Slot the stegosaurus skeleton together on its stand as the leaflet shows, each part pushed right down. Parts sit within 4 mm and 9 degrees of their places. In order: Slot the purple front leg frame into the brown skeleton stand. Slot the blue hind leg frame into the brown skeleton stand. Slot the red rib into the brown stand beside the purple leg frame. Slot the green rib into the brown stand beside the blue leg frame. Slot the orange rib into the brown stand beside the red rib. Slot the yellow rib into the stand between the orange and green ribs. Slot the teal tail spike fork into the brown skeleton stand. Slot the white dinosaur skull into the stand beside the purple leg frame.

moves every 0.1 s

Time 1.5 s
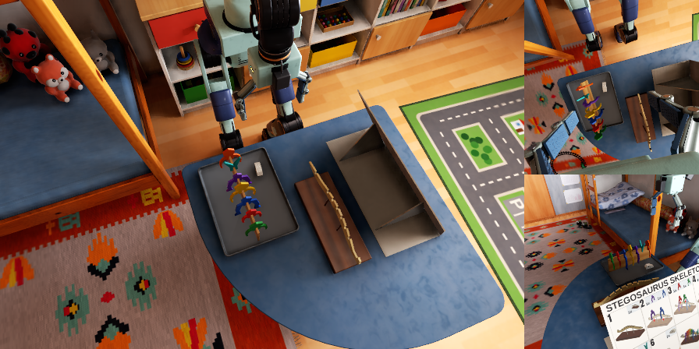C566 R507661367499600500593500536138e493550443

hold
B504503500
B513508500
B520513500
B520513500
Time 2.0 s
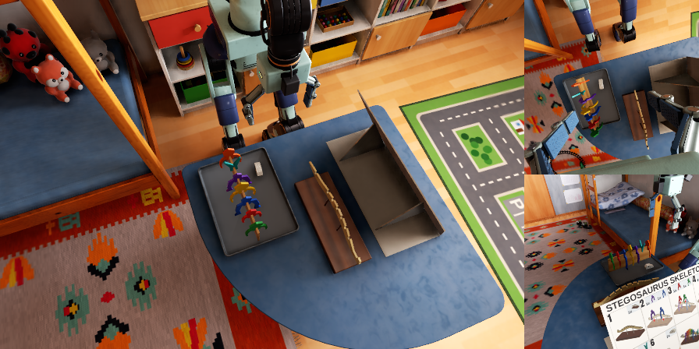C566 R513661362500600500593500535138e498550440

B511508500
hold
hold
hold
hold
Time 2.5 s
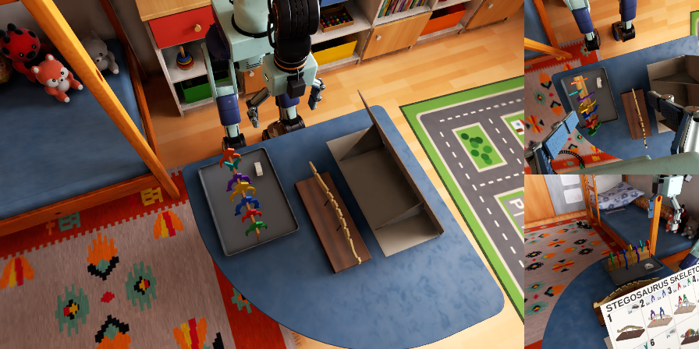C566 R514661362499600500593500535138e501550438

hold
R502499500500502500460
R505499501501505500460
R509498501501509500460
R512498502501512499460
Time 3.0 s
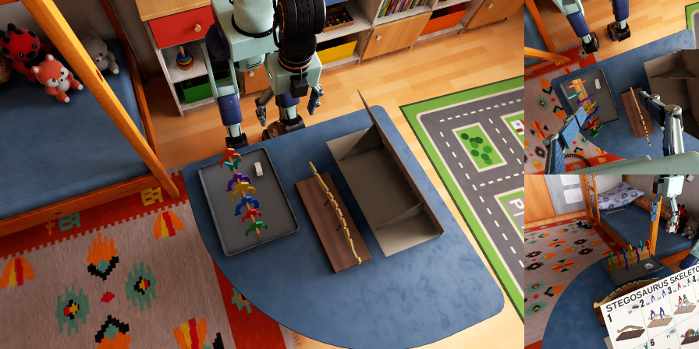C566 R517661362499600501596500528112e501550437

R514497503502514499460
R516496502502516499460
R517496502502518499460
R517496503502518499460
R518497503502518499468
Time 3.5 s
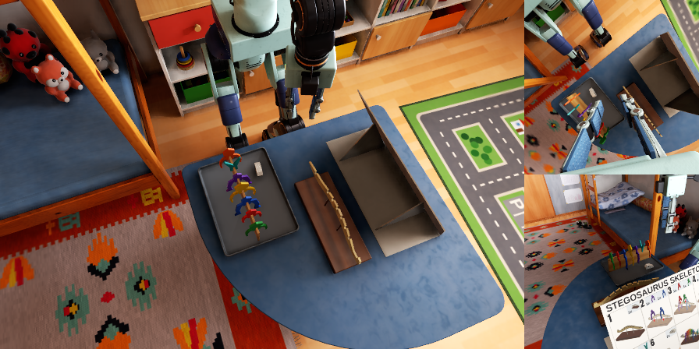C566 R526658363502600504600498494032e503550437

R517497502502518499500
R517496502502518499500
R517496502502518499500
R518496502502517499500
R518496502502517499500
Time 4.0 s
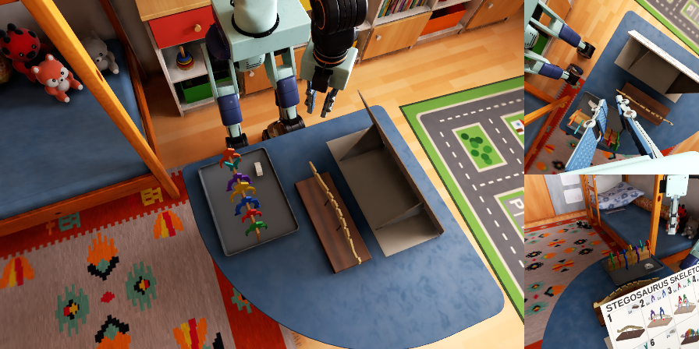C566 R536656364505600507592498460022e505551436

R517496503502518499500
R517496503502518499500
R517496502502518498500
R517496502502518498500
R517496502502518499500
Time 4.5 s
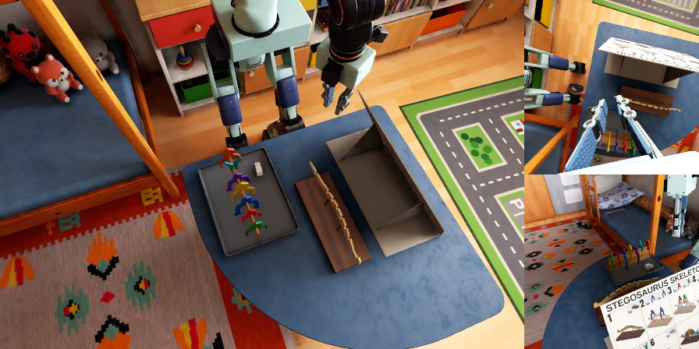C566 R545654365510599508572498431022e507551435

R517496502502517499500
R516497502502515499500
R513497502502513499500
R509498502501510499500
R506499501500506500500
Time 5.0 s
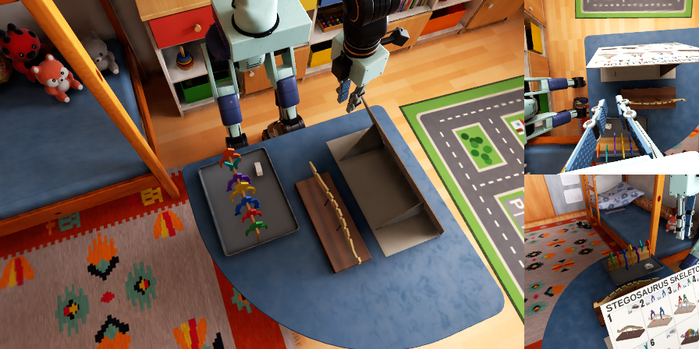C566 R552653366512599508553500415022e509551435

R503499500500503500500
R502500500
hold
hold
R500500500500501500500
hold
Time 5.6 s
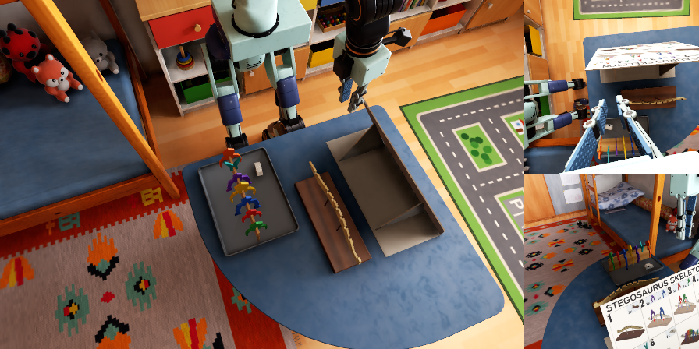C566 R553653366513599507552500414022e509551435

hold
R494502498
R486505495
R476509492500501501500
R468513489499502501500
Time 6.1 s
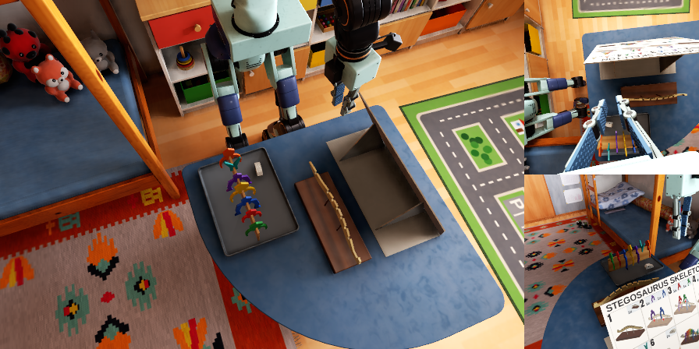C566 R547655365512599507550500414022e508551435

R460517486499503502500
R454519484499503503500
R451521483498504503500
R451522484498504503500
R451521484498504504500
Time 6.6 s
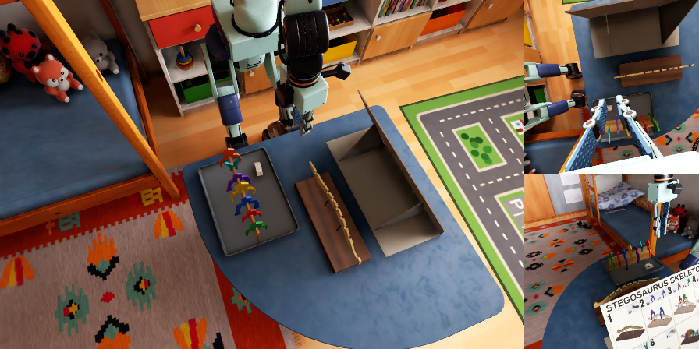C566 R523665356508600504545500411022e505552429

R452522483498505504500
R453523484498505504500
R452524484498504504500
R453525484498503503500
R455526485498503503500
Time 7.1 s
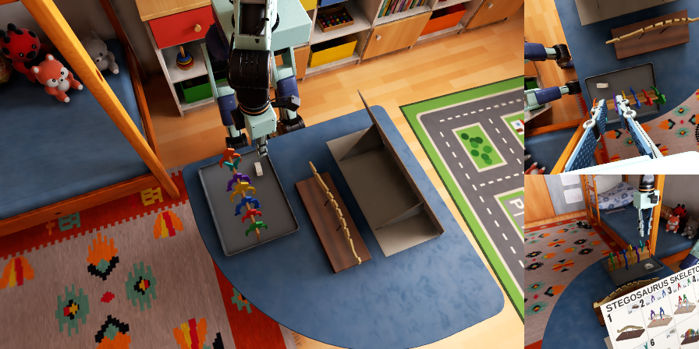C566 R499677349503600502538500408022e501557418

R462527487499503503500
R470526489499502502500
R482523493
R493519498
R500511500
